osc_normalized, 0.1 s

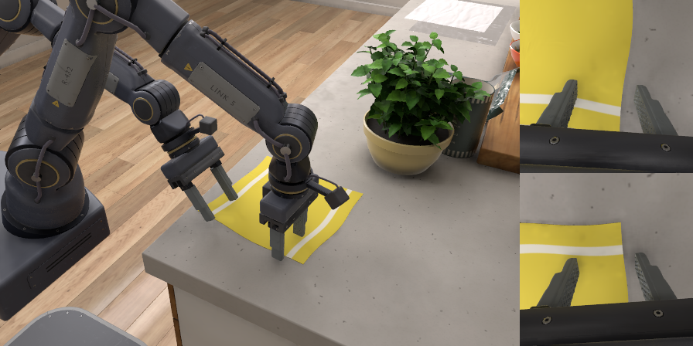R 186 -621 21, 3 0 -100, -100 9 -3, 59. L 206 -464 25, -3 -59 -80, -99 10 -3, 60. Camera -377 -879 612, 71 40 -58, 49 -87 0

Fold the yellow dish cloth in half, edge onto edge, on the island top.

[-0.005, 0.001, -0.017, 0.000, 0.000, 0.000, -0.08, 0.005, -0.002, -0.016, 0.000, 0.000, 0.000, -0.10]
